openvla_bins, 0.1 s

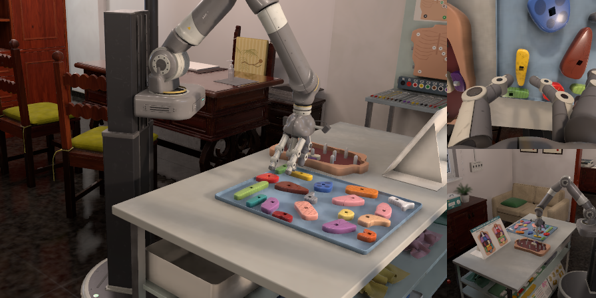R 253 46 1734, -4 95 32, -57 24 -78, 32, tips 0 -28 176, 30 124 157, 0 27 178, -30 124 157. Base. Camera 1450, 4 -95 -31

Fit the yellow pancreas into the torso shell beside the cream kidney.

128 133 130 128 128 128 53 128 128 128 128 128 128 128 128 128 128 128 128 128 128 128
